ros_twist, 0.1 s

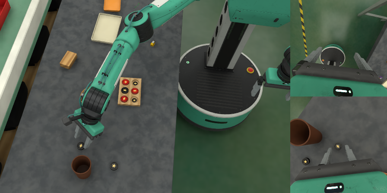R 785 -673 37, 30 -24 -92, -65 -76 -1, 44. L 603 -33 213, 0 0 -100, 0 -100 0, 110. Camera 1225 -471 1129, -51 0 -86, -10 99 7

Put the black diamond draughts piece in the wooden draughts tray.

right_twist: {linear: {x: 0.017, y: -0.013, z: 0.051}, angular: {x: 0.00, y: 0.00, z: 0.00}}
right_gripper: {position: 0.044}
left_twist: {linear: {x: 0.000, y: 0.000, z: 0.000}, angular: {x: 0.00, y: 0.00, z: 0.00}}
left_gripper: {position: 0.110}
